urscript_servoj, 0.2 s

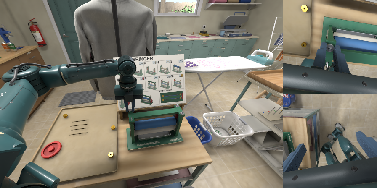R joints 120 71 -92 121 -67 107 -83, 337 -300 355, 0 0 -100, -69 -72 0, 110. L joints 88 51 -85 107 90 -93 -97, 446 219 209, 0 0 -100, 45 -89 0, 17. Torso joints 432. Base. Head 21 36. Camera 110 32 575, 75 29 -59, 36 -93 0
servoj([2.1024, 1.2453, -1.6069, 2.1158, -1.1706, 1.8759, -1.4466]) # right
rq_move(0) # right
servoj([1.5323, 0.8838, -1.4891, 1.8611, 1.5636, -1.6285, -1.6982]) # left
rq_move(217) # left
set_torso([0.432])
set_base([0.000, 0.000, 0.0000])
set_head([0.3728, 0.6367])

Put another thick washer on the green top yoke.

servoj([1.5173, 0.8841, -1.4955, 1.8620, 1.5492, -1.6142, -1.6985]) # left
rq_move(255) # left
